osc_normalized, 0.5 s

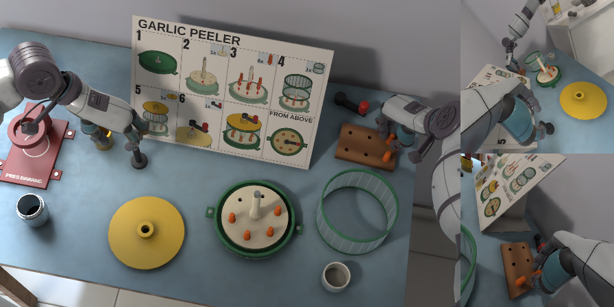R 748 -514 48, -1 0 -100, 78 62 -1, 10, tips 22 41 153, 30 72 155, 6 73 154. L 594 66 154, 0 -1 -100, -7 100 -1, 32, tips 22 -32 153, 30 -84 154, 6 -85 154. Camera 33 -260 1387, 42 7 -91, 16 -99 0

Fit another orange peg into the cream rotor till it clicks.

[0.000, 0.001, 0.022, 0.000, 0.000, 0.000, 1.00, 0.000, 0.034, -0.004, 0.000, -0.038, -0.006, 0.000, -0.020, 0.000, 0.000, 0.000, 0.000, 0.000, 0.000, 0.000, 0.46, 0.000, 0.000, 0.000, 0.000, 0.000, 0.000, 0.000, 0.000, 0.000]
